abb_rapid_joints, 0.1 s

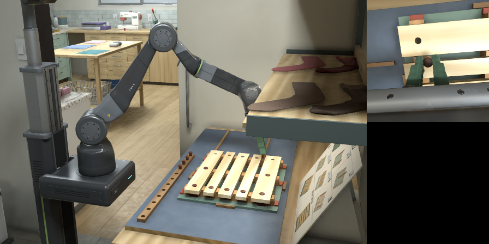R joints -18 46 70 -6 50 22, 691 117 95, 25 0 -97, -1 -100 0, 15. Torso joints 445. Base. Camera 858 -1387 685, -29 91 -30, 96 30 -2
MoveAbsJ [-17.9,46.3,69.6,-6.1,50.3,21.9], vmax, fine, tool0;
g_MoveTo 14.6;
Set_torso [444.5];
Set_base [0.0,0.0,0.0];

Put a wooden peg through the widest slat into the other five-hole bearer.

MoveAbsJ [-18.3,49.9,62.9,-6.0,53.0,21.9], vmax, fine, tool0;
g_MoveTo 0.1;
